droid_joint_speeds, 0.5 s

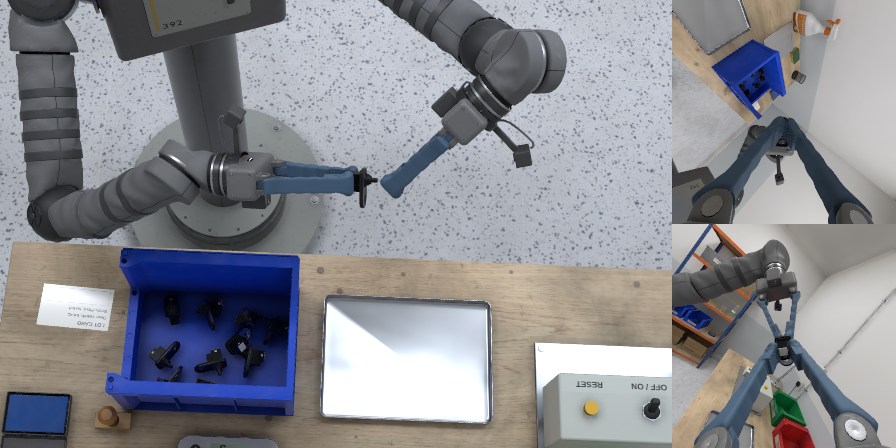R joints 60 16 -37 112 -135 43 -52, 557 111 451, 41 89 21, 51 -42 75, 14. L joints 87 32 -25 79 -127 128 43, 587 171 464, 25 -78 -58, 47 -42 77, 0. Camera 1068 -113 1782, -32 13 -94, 30 95 3

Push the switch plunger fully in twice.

[0.00, 0.00, 0.00, 0.00, 0.00, 0.00, 0.00, 1.00, -0.07, -0.06, 0.05, 0.15, -0.04, -0.01, 0.13, 1.00]
